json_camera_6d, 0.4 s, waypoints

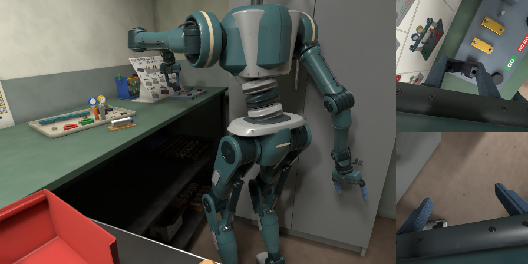R 729 295 1097, 35 92 16, 42 0 -91, 110. L -146 -284 1364, 10 82 56, 98 0 -18, 48. Base. Camera 1181, -5 -94 -34
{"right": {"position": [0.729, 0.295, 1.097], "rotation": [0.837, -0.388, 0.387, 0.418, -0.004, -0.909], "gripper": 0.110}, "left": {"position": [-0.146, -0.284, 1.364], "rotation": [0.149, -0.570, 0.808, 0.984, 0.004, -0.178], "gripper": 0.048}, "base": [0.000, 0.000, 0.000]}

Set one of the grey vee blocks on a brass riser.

{"right": {"position": [0.729, 0.295, 1.097], "rotation": [0.837, -0.387, 0.386, 0.417, -0.004, -0.909], "gripper": 0.110}, "left": {"position": [-0.087, -0.300, 1.429], "rotation": [0.344, -0.565, 0.750, 0.927, 0.074, -0.369], "gripper": 0.041}, "base": [0.000, 0.000, 0.000]}
